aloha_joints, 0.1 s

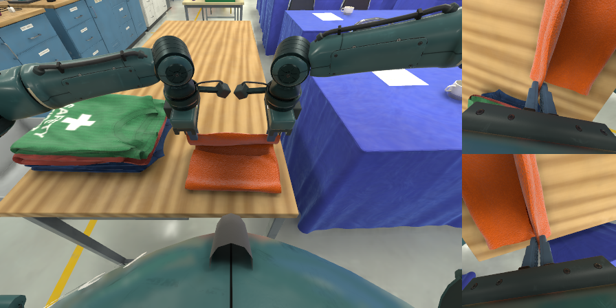R joints 113 29 -114 105 95 -70 -18, 475 -106 890, 20 -2 -98, 98 1 20, 6. L joints 90 32 -86 104 79 -90 -19, 480 99 890, 22 1 -98, -98 1 -22, 6. Torso joints 297. Base. Head 0 48. Camera 108 0 1224, 67 0 -74, 0 -100 0
[1.568, 0.560, -1.501, 1.816, 1.376, -1.575, -0.326, 0.05, 1.971, 0.511, -1.996, 1.828, 1.654, -1.230, -0.312, 0.05, 0.297, 0.000, 0.000, 0.000, 0.000, 0.839]

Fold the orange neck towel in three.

[1.560, 0.590, -1.508, 1.914, 1.335, -1.569, -0.259, 0.07, 1.993, 0.528, -2.016, 1.923, 1.599, -1.205, -0.224, 0.07, 0.297, 0.000, 0.000, 0.000, 0.000, 0.838]
